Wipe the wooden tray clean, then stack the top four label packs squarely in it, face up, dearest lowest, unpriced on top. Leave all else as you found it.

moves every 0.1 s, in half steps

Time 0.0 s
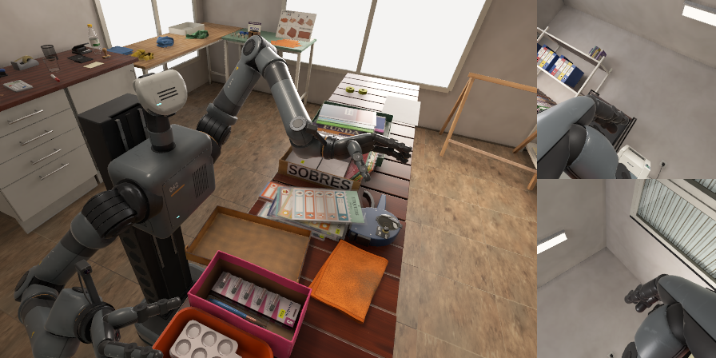C539 R468620299599490513508463408096t517487622i529606624m506607625r482607621e358685354 L576601388550514414417536457096t517513622i529394623m506393625r482393621e497570490

hold
R500496500 L500496500
R500488500e500488500 L500488500e500488500
R500476500e501478502 L500476500e500474500
R500466500e502466503 L500466500e502464499
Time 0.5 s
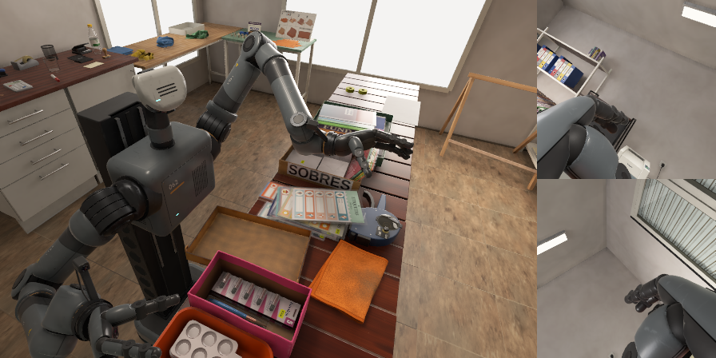C539 R468616299599490513508462408096t517487622i529606624m506607625r482607621e358683353 L576597388550514414417536457096t517513622i529394623m506393625r482393621e497567490

R498456501e497454500 L500458500e500458500
R500446500e491442492 L500446500e497456502
R501448502e493446490 L498448501e495456504
R500456500e498454497 L498454501e498458501
R500458500e500458500 L500458500e500458500
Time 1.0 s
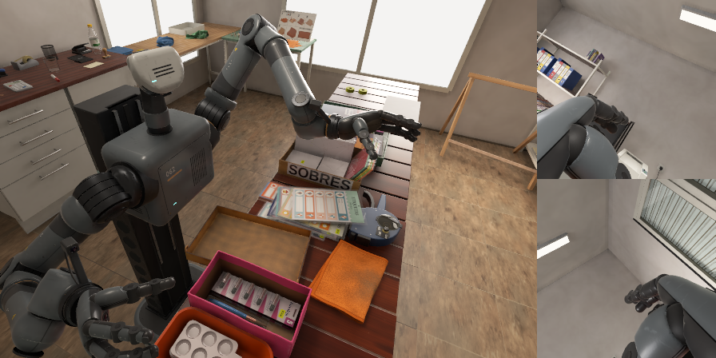C539 R468603299599490513509462408096t517487622i529606623m506607625r482607621e357669352 L576584388550514414417536457096t517513622i529394623m506393625r482393621e497556490

R500458500e500458500 L501458502e500458500
R501460502e501462502 L500460500e500458500
R498460501e501460502 L500460500e502460499
R500456500e500458500 L500458500e500458500
R500458500e500458500 L500458500e500458500
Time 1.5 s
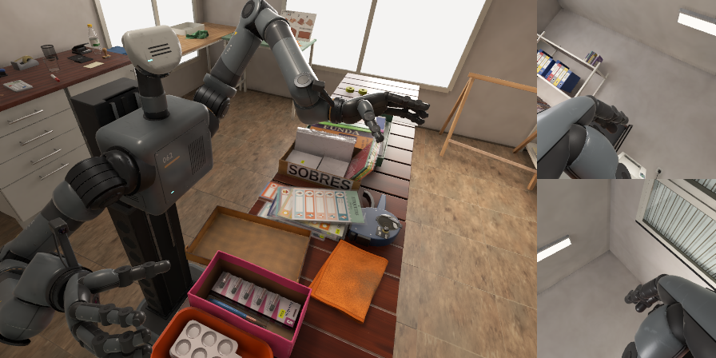C539 R468592299599490513509462408096t517487622i529606624m506607625r482607621e357658352 L576573388550514414417536457096t517513622i529394623m506393625r482393621e497544490

R500458500e500458500 L500458500e500458500
R500460500e501460502 L500458500e500458500
R500460500e501460502 L500460500e500458500
R500460500e501460502 L500460500e500458500
R500458500e500458500 L500458500e500458500
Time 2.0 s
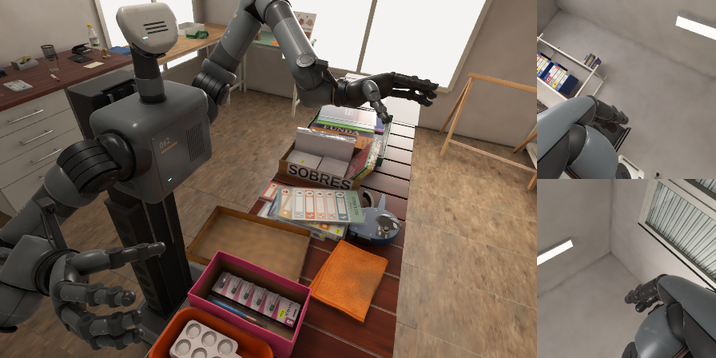C539 R468581299599490513508462408096t517487622i529606624m506607625r482607621e357647352 L576562388550514414417536457096t517513622i529394623m506393625r482393621e497533490

R500458500e500458500 L500458500e500458500
R501464502e504466505 L498464501e502460499
R500474500e511478512 L498474501e505464496
R500486500e509490508 L501486502e503478498
R500496500
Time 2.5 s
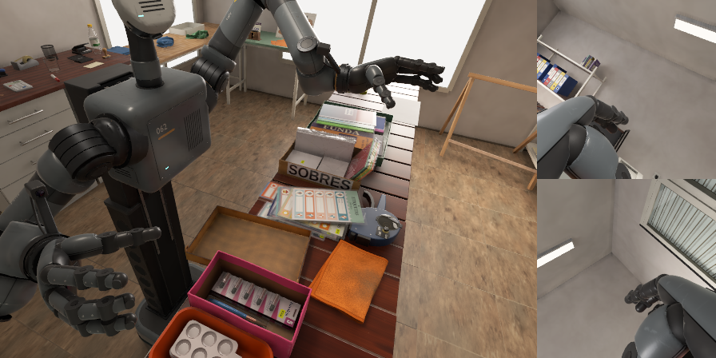C539 R468574299599490513508463408096t517487622i529606623m506607625r482607621e359640354 L576555388550514414417536457096t517513622i529394623m506393625r482393621e497523490

hold
hold
hold
B499500501
L500500500 B491500506
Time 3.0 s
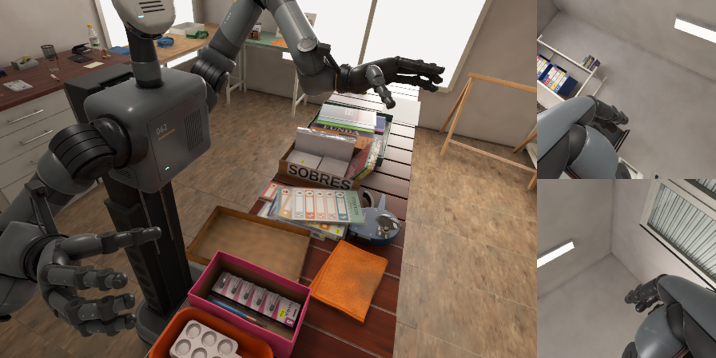C539 R468574299599490513509463408096t517487622i529606623m506607625r482607621e358640354 L576555388550514415417536457096t517513622i529394623m506393625r482393621e497524490

B476500515
B461499525
R484492512 L482490513 B451499532
B444498535
R493496504 B441498536
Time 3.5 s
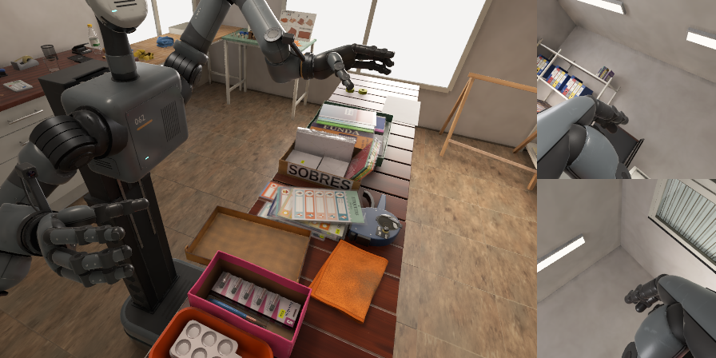C539 R459573315597490524518462409096t517487622i529606623m506607625r482607621e346639357 L557554415559513420422536449096t517513622i529394623m506393625r482393621e472524505

B446498533
B454499527
B466499520
B481500511
R507502496 L509504496
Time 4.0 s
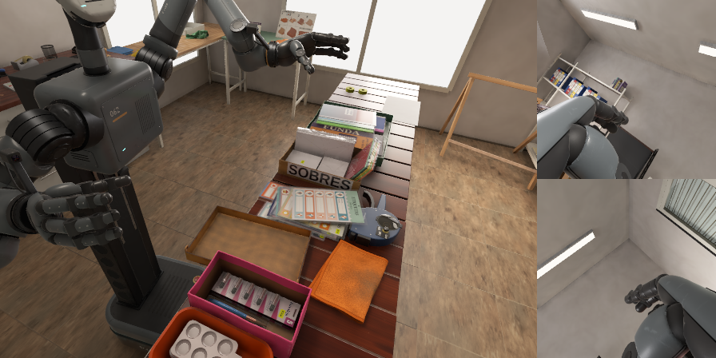C539 R450573326594489531525462411096t517487622i529606623m506607625r482607621e334639358 L540554434565513425427537443096t517513622i529394623m506393625r482393621e445524518

hold
hold
hold
hold
hold
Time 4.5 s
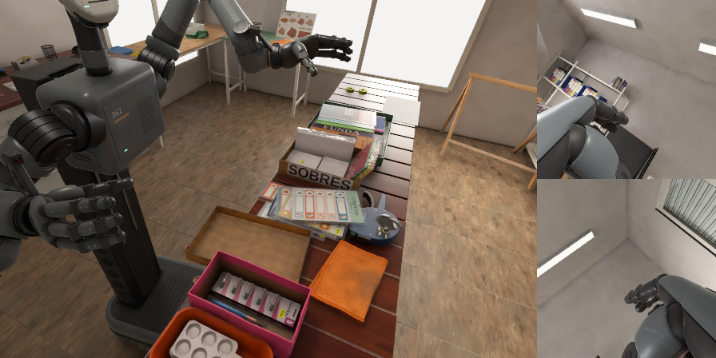C539 R451573325595490531525463411096t517487622i529606623m506607625r482607621e334639359 L542555432565513425426536443096t517513622i529394623m506393625r482393621e446524518

hold
hold
hold
hold
hold
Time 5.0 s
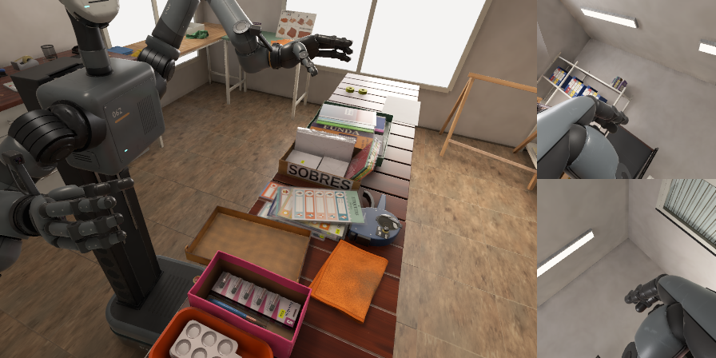C539 R452574325595490531525463411096t517487622i529606623m506607625r482607621e334639359 L542555432565514425426536443096t517513622i529394623m506393625r482393621e446524518

R497496499505498496500
R500492496514496491500
R505488491524492486500
R506484486532486480500
R506482480542482473500
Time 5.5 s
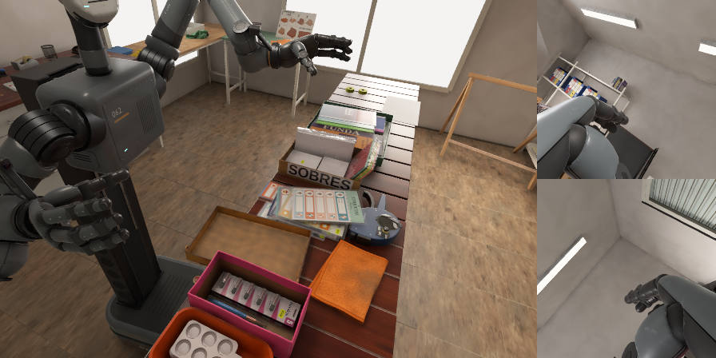C539 R452570323589471535529478407096t517487622i529606623m506607625r482607621e337641358 L542555432565514425426536443096t517513622i529394623m506393625r482393621e446524518

R507480474553480468500
R509480469560476464500
R513480463569470460500
R518486454577466456500
R527494449584462453500
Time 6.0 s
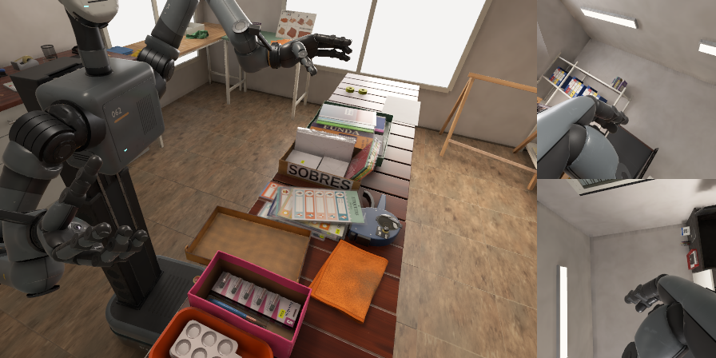C539 R455563312562424522554521418096t517487622i529606623m506607625r482607621e348647354 L542555432565514425426536443096t517513622i529394623m506393625r482393621e446524518

R536506445589458450500
R548516443594456450500e569518482
R562526445600452449500e566508477
R578538451604448449500e571504477
R595550463608446452500e576502479
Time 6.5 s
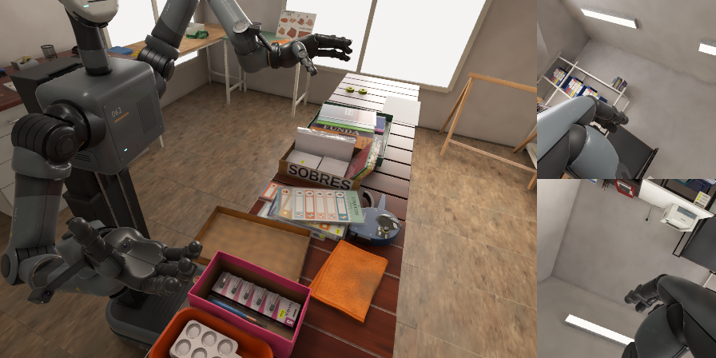C539 R470569296524412459593533483096t517487622i529606623m506607625r482607621e369652350 L542555432565514425426536443096t517513622i529394623m506393625r482393621e446523518

R612560479609446454500e579498480
R628568498612446457500e582494480
R636572519612450461500e581488483
R642576540610454467500e582484485
R644580564610458471500e582480489
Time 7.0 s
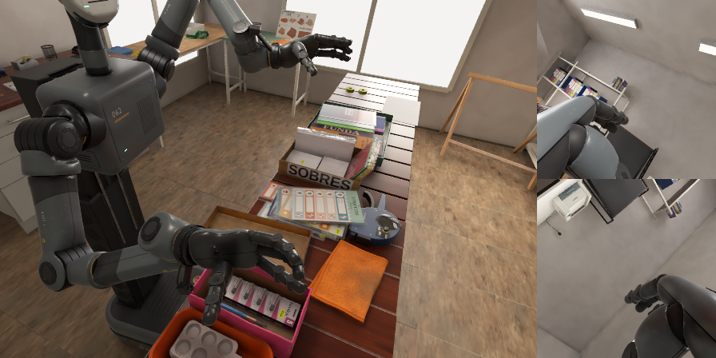C539 R506591299534477409590481538096t517487622i529606623m506607625r482607621e393651347 L542555432565514425426536443096t517513622i529394623m506393625r482393621e446524518

R641584585611464477500e581476494
R635584604608470485500e579472497
R619582618601478493500e576470501
R604578627595486499500e573468505
R588574631589492504500e571468508
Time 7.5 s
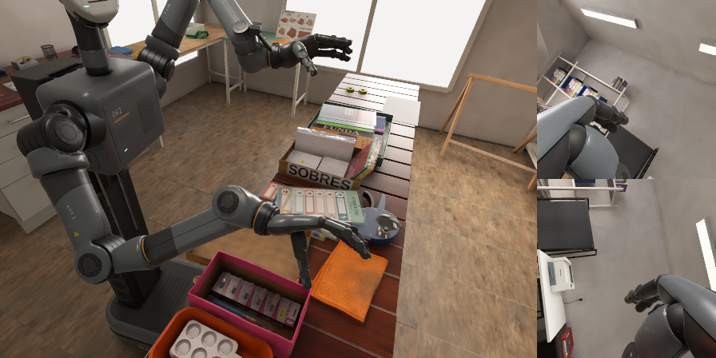C539 R539615329552553432580442516096t517487622i529606623m506607625r482607621e414644348 L542555432565514425426536443096t517513622i529394623m506393625r482393621e446523518

R571568628580500508500e565466511
R554564621570506513500e560466513
R538556611562510512500e553466514
R527548598553514512500e548468512
R518540583542518513500e544468512
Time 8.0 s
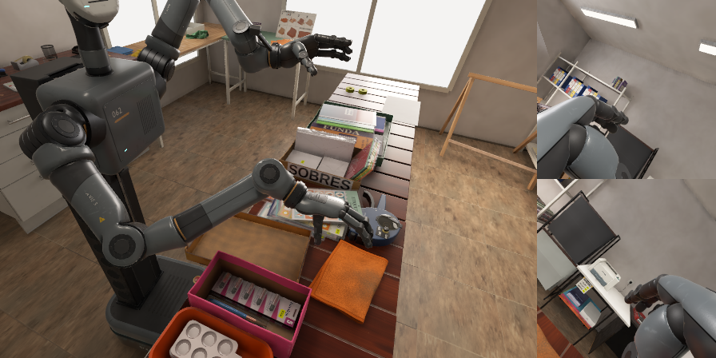C539 R550632360540586469585453477096t517487622i529606623m506607625r482607621e430636352 L542555432565514425426536443096t517513622i529394623m506393625r482393621e446524518

R511532568533518513500e537470513
R506526557528518511500e532472511
R502522546522518509500e527476509
R500518533517516507500e520480508
R500512522512512506500e514486506
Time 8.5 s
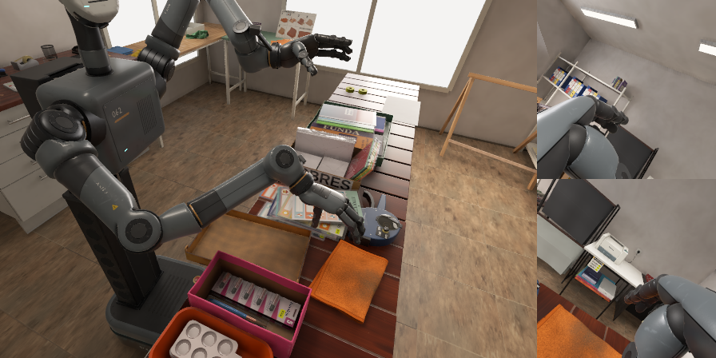C539 R551639373528594483583467454096t517487622i529606623m506607625r482607621e438629355 L542555432565514425426536443096t517513622i529394623m506393625r482393621e446524518

R499506516506508504500e511490504
R500504509503504501500e505494502
hold
hold
hold
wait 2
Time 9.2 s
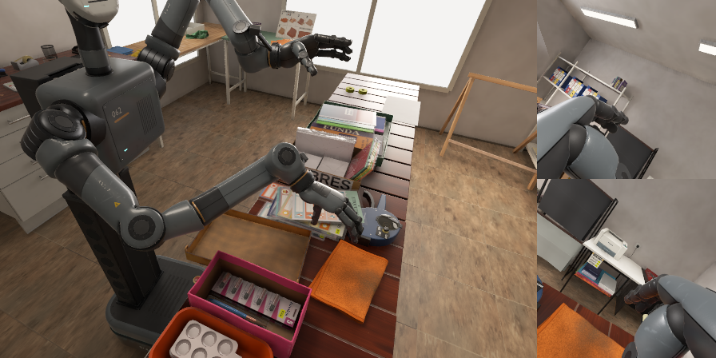C539 R551639375527595484582469452096t517487622i529606623m506607625r482607621e439627356 L542555432565514425426536443096t517513622i529394623m506393625r482393621e446523518

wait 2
L499506498499500503500
L497514495499502507500
L497526488497504512500e511508504
L495534485495504518500e516512506
L493544481493504523500e520516506
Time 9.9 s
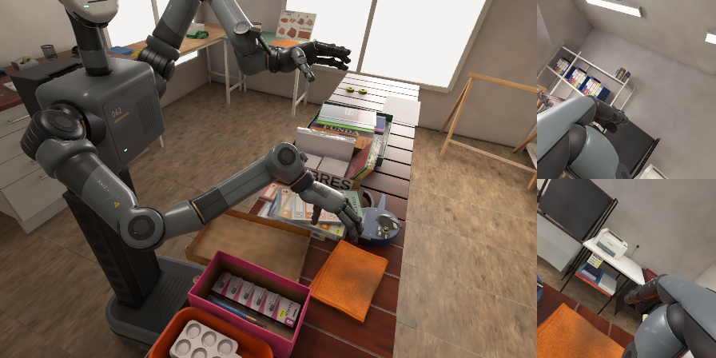C539 R551639375527595484582469452096t517487622i529606623m506607625r482607621e439627356 L541560430562517423422528444096t517513622i529394623m506393625r482393621e448525518

L489552477493506526500e523518507
L483558470491510531500e525522510
L477560467489512537500e528524511
L468562462486512540500e529528515
L460558459482514542500e530532516
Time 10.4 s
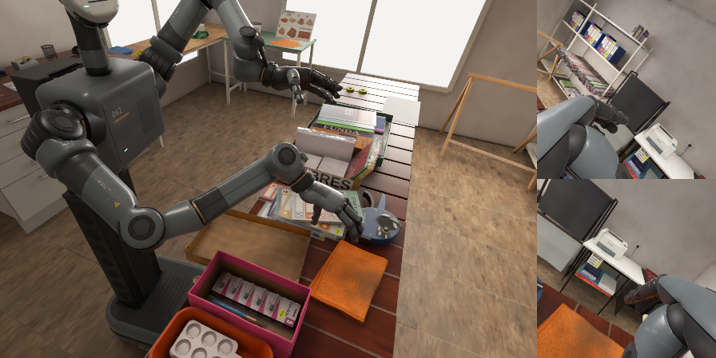C539 R551639375527595484582469452096t517487622i529606623m506607625r482607621e439627356 L536576421549526417414497449096t517513622i529394623m506393625r482393621e455531520

L454554456478516546500e531536518
L449542454474518548500e531540523
L443530452470520548500e530546525
L439514452466522550500e526550527
L439494456462522550500e524552531
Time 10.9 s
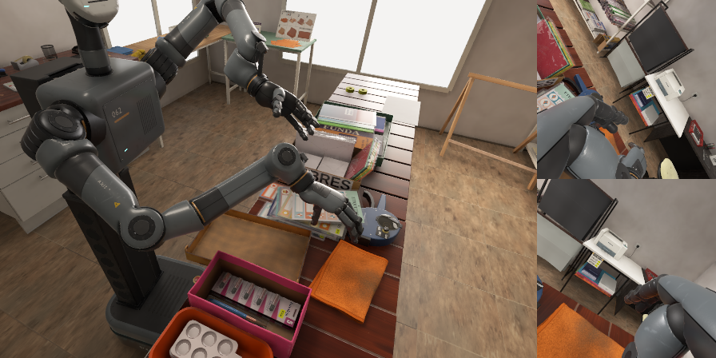C539 R551640375527595484582469452096t517487622i529606623m506607625r482607621e439628356 L520586408524519405420448470096t517513622i529394623m506393625r482393621e463542526

L445470464456520548500e520554532
L454448473449516547500e517556534
L465428483444514545500e513558536
L476414492441512544500e510558535
L485410496439510545500
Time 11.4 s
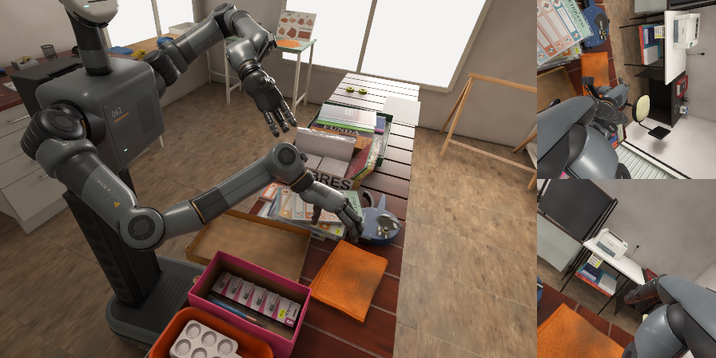C539 R551639375527595484582469452096t517487622i529606623m506607625r482607621e439627356 L509569401511479403449415513096t517513622i529394623m506393625r482393621e467556534

L488418494439510549500
L493428490441508553500
L505438491443506556500e524550495
L521448497443502561500e525552488
L543460506445496565500e526558490
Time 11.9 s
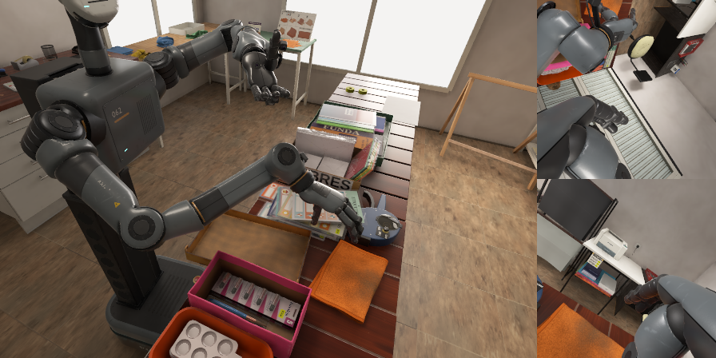C539 R551639375527595484582469452096t517487622i529606623m506607625r482607621e439627356 L511549401529441425494421560096t517513622i529394623m506393625r482393621e472568535

L563474516448490567500e524562490
L580496528452486570500e520562490
L593522535458480574500e516566492
L598544542461478576500e512564492
L599574543469476577500e511566495
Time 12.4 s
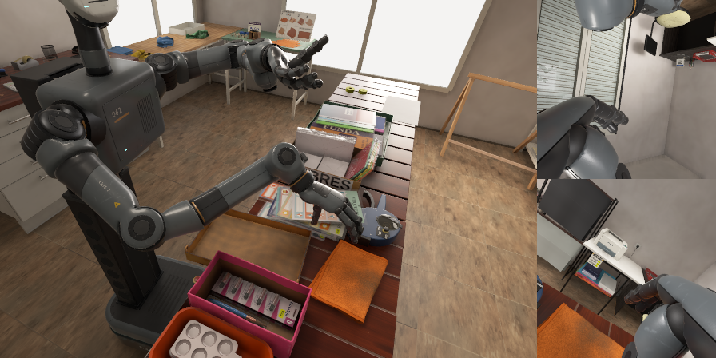C539 R551640375527595484582469452096t517487622i529606623m506607625r482607621e439628356 L534551410577451458523460589096t517513622i529394623m506393625r482393621e477584533

L590596543473476577500e505568493
L576618543480478578500e500568496
L559636540486480580500e497564495
L540648536490484580500e494560496
L519654531492486580500e490560498
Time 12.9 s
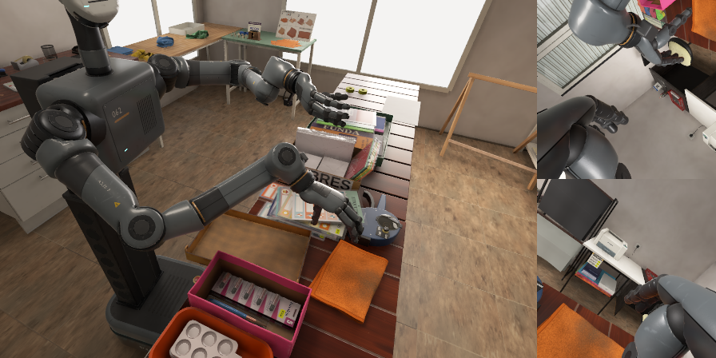C539 R551639375527595484582469452096t517487622i529606623m506607625r482607621e439627356 L554586423597513480521495598096t517513622i529394623m506393625r482393621e476601532

L497650526495490576500e487558500
L477644522497496572500e484556499
L460634517498500570500e482552500
L446626513497502568500e480550501
L435608509497506563500e479546502
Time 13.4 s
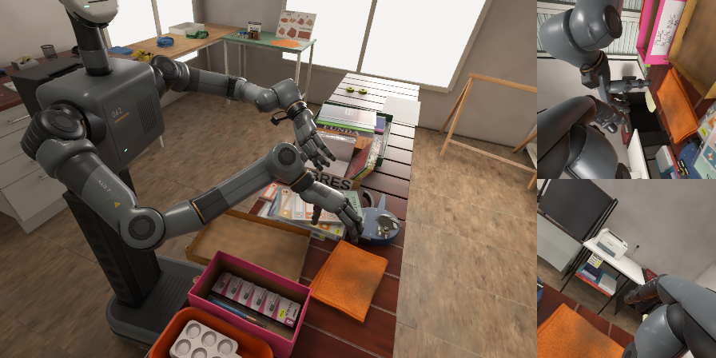C539 R551639375527595484582469452096t517487622i529606623m506607625r482607621e439627356 L546626428569570481515511598096t517513622i529394623m506393625r482393621e472616533

L430594507497510559500e479542502
L427578504496510555500e479538502
L427564504496512551500e479536502
L428548504495512545500e479530502
L433538504492512539500e479528502
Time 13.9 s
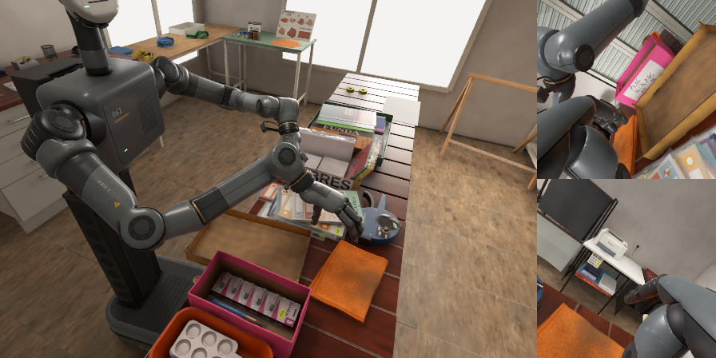C539 R551639375527595484582469452096t517487622i529606623m506607625r482607621e439627356 L525646429526592472517524596096t517513622i529394623m506393625r482393621e466626533

L439528503492512535500e481524502
L445520502494512529500e485520501
L454514502494510525500e487518500
L463510502494508520500e488514499
L470508503496506515500e491512500
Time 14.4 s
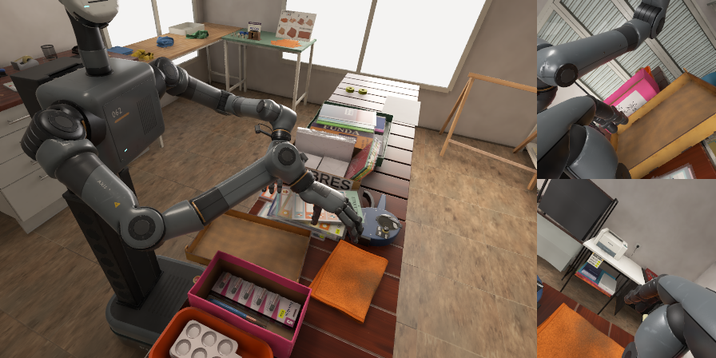C539 R551639375527595484582469452096t517487622i529606623m506607625r482607621e439627356 L510652430499594465519535592096t517513622i529394623m506393625r482393621e461632534

L479502503497504512500
L487500502
L496500500499502503500
hold
hold
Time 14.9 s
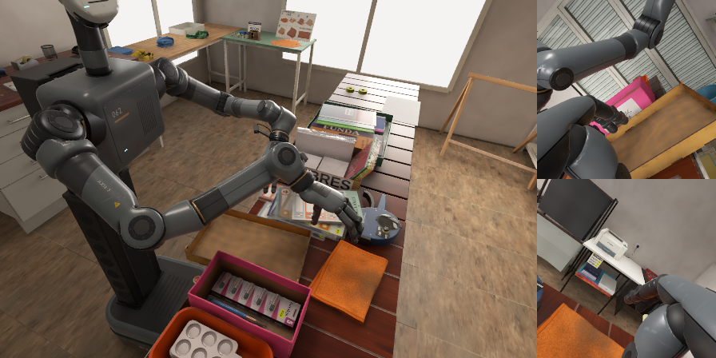C539 R551639375527595484582469452096t517487622i529606623m506607625r482607621e439628356 L506652430492593463519538591096t517513622i529394623m506393625r482393621e460633534

hold
Lt511493502i500495498m500498500
Lt543468500i501488494m500490498r499495498
Lt560437484i503474484m500474492r499488495
Lt547414464i504467475m500462483r497473485
Lt504411452i503475480m500466480r497470480
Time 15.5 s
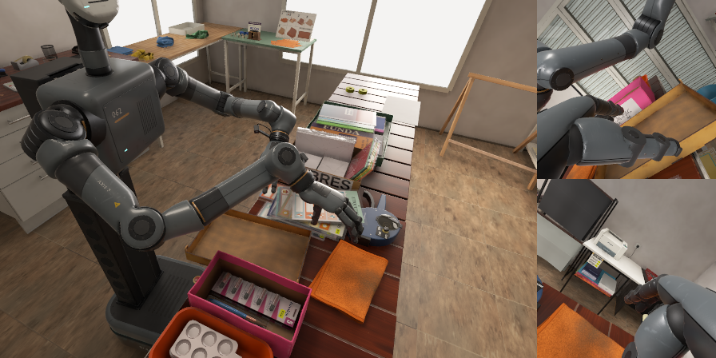C539 R551639375527595484582469452096t517487622i529606623m506607625r482607621e439628356 L506652430492593463519538591072t578458610i531372611m506368618r481380616e460633534

Lt481439464i502488488m500483488r498481487
Li500496496m500492491r499490491
Lt488491496i500500499r499494495
R500502500501502502500t500501501i500499501m500498500r500498500 Lt495497499i501496495
R511524490504502505500t500507502i499493501m500493500r501493500 Lr500497497
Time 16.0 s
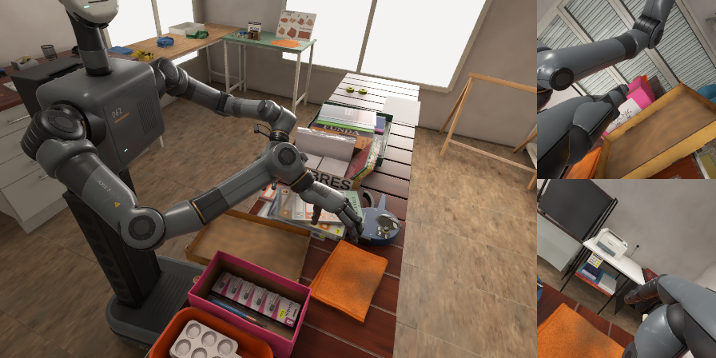C539 R551640375526595484582469451096t517488622i529606624m506607625r482606621e440627356 L506652430492593463519538591026t560397574i533362602m506348602r478356598e460633534

R524552482507502510500t500511502i499489501m500488500r501488500 Lr500499498
R533570475510502515500i499488501m500488500r501488500 Lr500498498
R535572476510500515500t500506500i499495500m500495500r500495500 Lr500499498
R535572476509500514500t500503500i500496500m500495500r500496500 Lr500498497
R533572477509502514500t500503500
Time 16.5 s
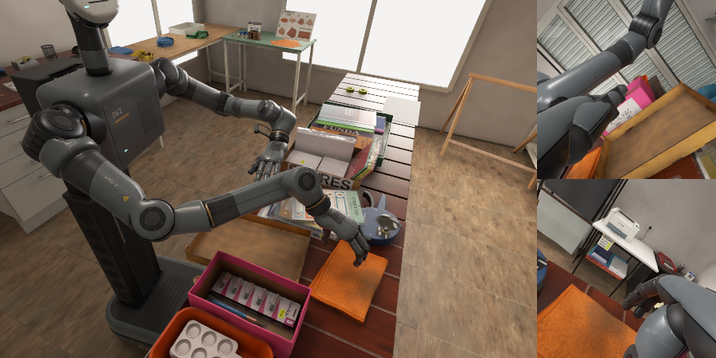C539 R558657369514599491584484448078t517499624i528593625m506594625r483594621e444626362 L506652430492593463519538591026t558397574i533361601m506348601r478357599e460633534

R532566480508502512500t500502500m500499500
R529562482508502512500t500510501i500495501m500498500 Lr500498497
R520556486506502508500t500502500i500499500m500499500
R514548491504500503500t500505500i500497500m500497500
R508538494t500497499i500502499m500501500
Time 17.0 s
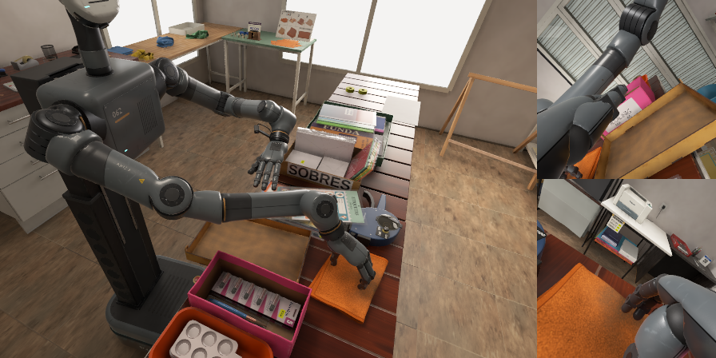C539 R565673365504600497584495446069t517505624i527589625m506591625r483592621e451620374 L507652430492593463519538591026t558397574i533361601m506348601r478359601e460633534

R504528498m500501500 L497500499
R502520499500500500500m500501500
R500518500t499497500i500501500
R497518499
hold
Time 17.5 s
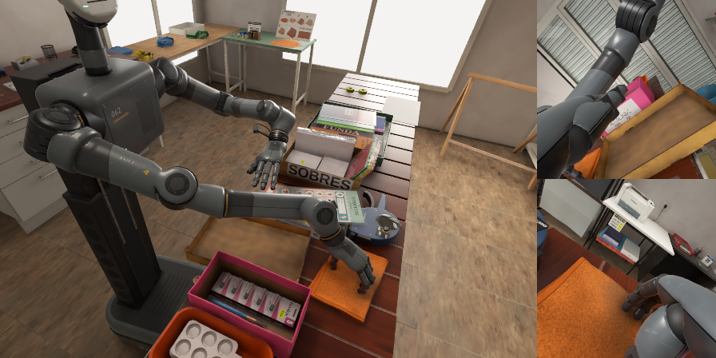C539 R565676365504600498585495447070t517505624i528591624m506591625r483592621e453618379 L506652430493593463519538591026t558397574i533361601m506348601r478359601e460633534

R499518498t500496500
hold
Rt500495499
Rt500498499i500498500m500498500r500499500 L504502498
R499512498t500503500i499494500m500495500r500495500 L504528498503500501500
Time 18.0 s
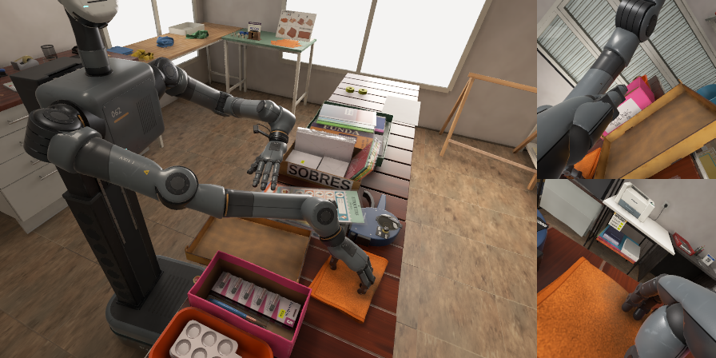C539 R565677365504600498585496447070t517504623i528590624m506591624r483592621e453617379 L506653430493593463519538591026t558397574i533360601m506348601r478359601e460633534

R499506498t500505500 L504562500504500500500
Rt500506500i499494500m500495500r500495500 L504582500504500500500
R499506498i499494500m500495500r500495500 L504586498504500498500
Rt500506500m500495500r500495500 L504578498505500497500
Rt500506500i499495500m500495500r500495500 L502574499
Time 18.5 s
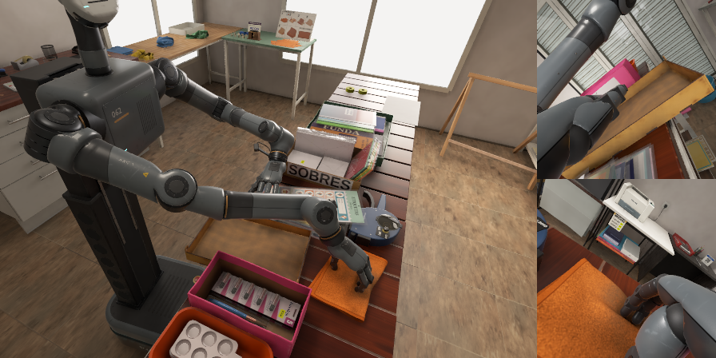C539 R565676365504600498585496447058t516508623i527582625m506583624r484584621e453618378 L507674430493594467519533592026t558397574i533360601m506347601r478359601e457638531

Ri500495500m500495500r500495500 L502560499504500498500
Rt500506500i500495500m500495500r500495500 L503548501
Rt500506500i500495500m500495500r500495500 L500536500
Ri500495500m500495500r500495500 L500528500
Rt501505500i500495500m500495500r500495500 L502522499
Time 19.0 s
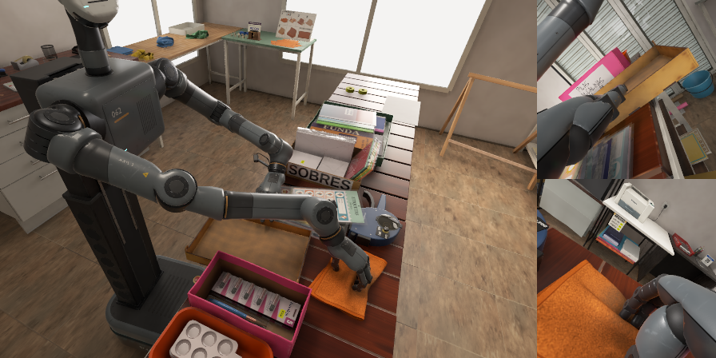C539 R565676365504600497585495447046t516513623i526575625m506576625r485576621e453618378 L507684430494595468520532593026t558397574i533360600m506347601r478358600e455641529

Rt501505500i500495500m500495500r500495500 L502518499i500497496r500498497
Rt501505500i500495500m500495500r500495500 L501520502i500497496r500498497
Rt500505500i500495500m500495500r500495500 L501524502r500498497
Rt500505500i500495500m500495500r500495500 L503522501
Rt500505500i500495500m500495500r500495500 Li500500499r500499498
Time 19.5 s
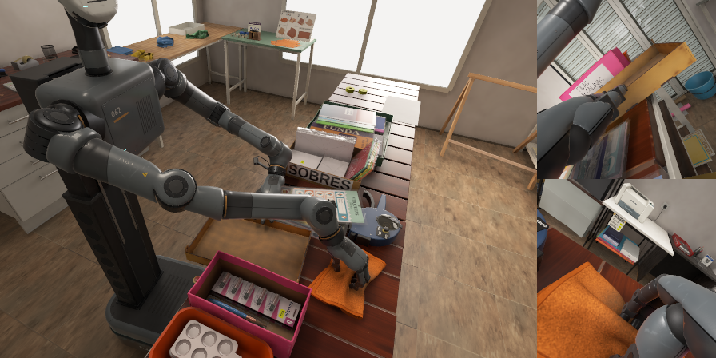C539 R565676365504600497585495447035t517517623i525568625m506569625r485569621e453618378 L507687430494594466520535592028t558397574i533356595m506347601r478354596e454643528

Ri500495500m500495500r500495500 Li500503502r500500499
Rt500505500i500495500m500495500r500495500 L501514502i500501500r500500499
Rt500505500i499495500m500495500r500495500 Li500504502r500501499
Rt500505500i499494500m500495500r500495500
Rt500505500i499494500m500495500r500495500 Li500503501r500501499
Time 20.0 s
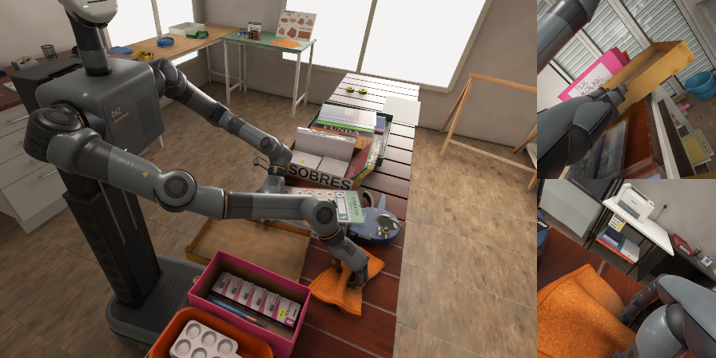C539 R565676365504600497585495447024t516522623i525561625m506562625r486562621e453618378 L507687430494594466520534592028t558397574i533357594m506347600r478354593e454643528

Rt500506500i499494500m500495500r500494500 Li500500498m500501502r500502499
Rt500506500i499493500m500495500r500494500 Li500501501m500501502r500502501
Rt500506500i499493499m500495500r501494500 Lm500501502r500503502
Rt500507500i499492499m500494500r501494500 Li500502503m500502503r500503504
R500506500t501503500i499492499m500494500r501494500 Li500502503
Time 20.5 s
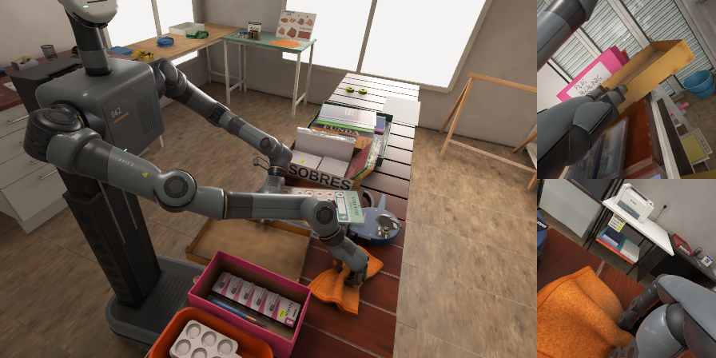C539 R565676364504600497585495447014t516525624i524554626m506556625r487553622e453618378 L507688430494594467520533592029t558397574i533356593m506345599r478355592e455643528

R498478501m500494499r501494499 Li500502504m500503504r500503505
R495442503499500498500i499494498m500493499
R492418502t500508499m500497499e485502445 Li500503504m500504505r500503505
R488410503499500498500t502522494i499490496m500495497 Lr501504505
R484416508499500498500t503535488i499484492m500492495r500499500 Lm500504505r501504505
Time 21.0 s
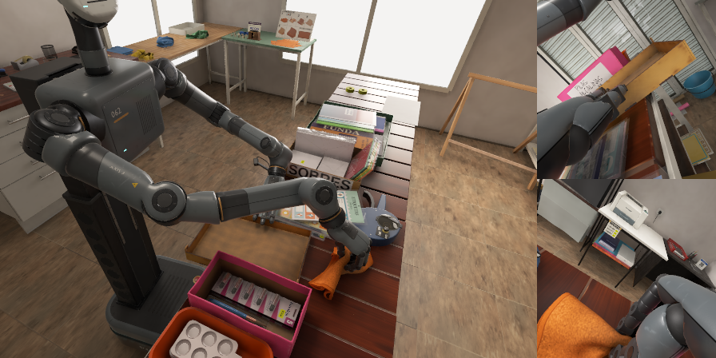C539 R563659365506600497584493447007t517526624i524549624m506551625r487548621e450619368 L507687430494594467520534592029t558397574i533357595m506346600r478355595e455642528

R476426514497500499500t504540484i498480490m500490494 Li500501502m500504504r501504505
R462442518498496501500t504538485 Li500501502r501504506
R450456520501492502500
R436474524502488504500i498478489m500489495 L500510504505498502500i499504504
R425488529502486504500t504536485e456534459 Li499504505r501505507
